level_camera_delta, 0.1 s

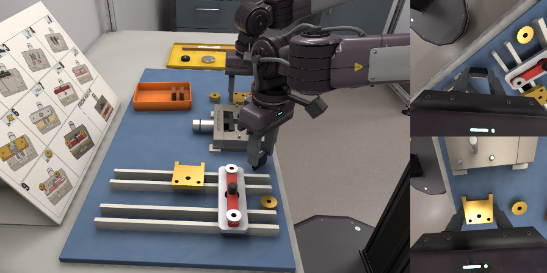R 113 426 778, -1 100 0, -100 -1 4, 58. L 120 405 503, 0 100 0, -72 0 -69, 39. Base. Camera 450, 1 59 81, 100 -2 0

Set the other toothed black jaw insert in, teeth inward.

R500500500500500500490 L500496500500500500490 B500500500
